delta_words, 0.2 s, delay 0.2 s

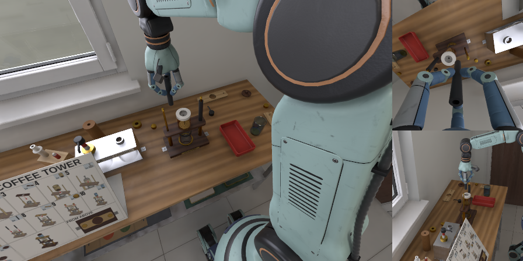R -88 363 418, 2 100 2, -88 1 47, 12, tips 0 -14 146, 12 7 145, -12 7 145. Base. Camera 713, 0 81 58, 100 0 0

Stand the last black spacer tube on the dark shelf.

R left 31 down 2 near 4 ccw 1 close 12t500511495i487493493m514492492 B500500500
